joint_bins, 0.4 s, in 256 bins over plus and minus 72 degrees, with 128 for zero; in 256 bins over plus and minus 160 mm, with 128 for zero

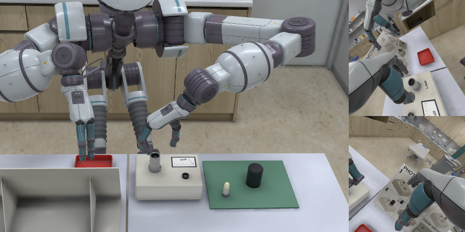R joints 108 58 -50 136 65 -102 65, 610 -198 986, 0 0 -100, 100 0 0, 119, tips 21 -14 152, 30 130 154, 6 130 155. L joints 143 51 -104 123 112 -49 -21, 584 41 909, -1 0 -100, -7 100 0, 67, tips 22 -14 153, 30 -101 155, 5 -101 154. Torso joints 278. Camera 1825 -279 1935, -78 23 -58, 25 97 5

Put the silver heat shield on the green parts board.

128 128 128 128 128 128 128 255 128 128 128 128 128 128 128 128 128 127 126 128 128 127 128 129 143 128 128 128 128 128 128 128 128 128 128
